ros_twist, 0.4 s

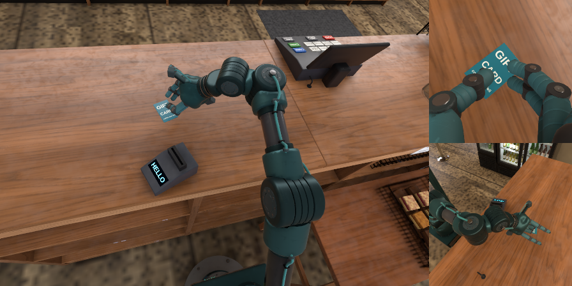R 690 185 67, 37 58 -73, 92 -35 19, 14, tips 0 -17 144, 35 102 129, 12 15 146, -12 15 146, -35 102 129. Camera 212 250 654, 44 -24 -86, -24 -96 15

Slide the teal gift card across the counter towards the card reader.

twist: {linear: {x: 0.018, y: 0.025, z: -0.055}, angular: {x: -0.02, y: 0.02, z: 0.18}}
gripper: {position: 0.016}
thumb: {thumb_x: 0.000, thumb_y: 0.000, thumb_z: 0.000}
index: {index_x: 0.000, index_y: 0.000, index_z: 0.000}
middle: {middle_x: 0.000, middle_y: 0.000, middle_z: 0.000}
ring: {ring_x: 0.000, ring_y: 0.000, ring_z: 0.000}
little: {little_x: 0.000, little_y: 0.000, little_z: 0.000}
